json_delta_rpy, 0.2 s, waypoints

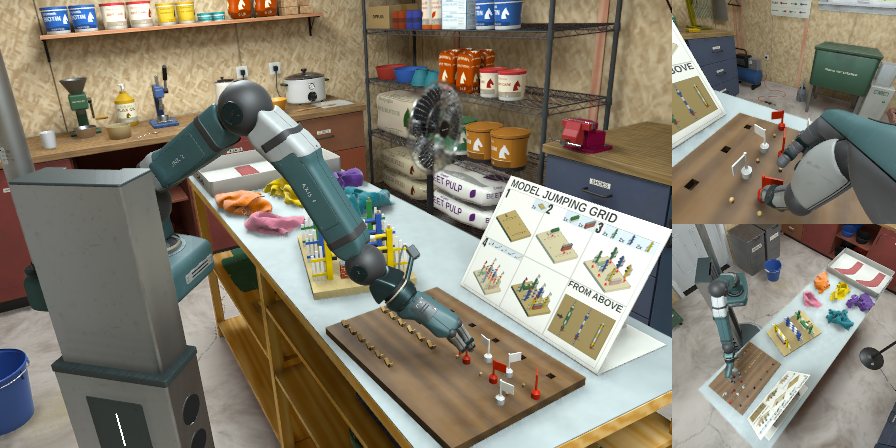R 38 -660 76, 43 -39 -81, -68 -74 0, 15, tips 15 26 125, 15 68 125, 7 44 74. Base. Camera -860 -724 684, 88 29 -37, 28 -96 -7

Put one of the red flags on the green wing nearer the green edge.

{"arm": {"position": {"x": 0.4, "y": 0.7, "z": -12.1}, "rotation": {"roll": 0.0, "pitch": 0.0, "yaw": -0.1}, "thumb": {"thumb_x": -0.1, "thumb_y": -0.2, "thumb_z": 0.0}, "index": {"index_x": -0.4, "index_y": -0.7, "index_z": -0.1}, "middle": {"middle_x": 0.0, "middle_y": 0.1, "middle_z": 0.1}}}
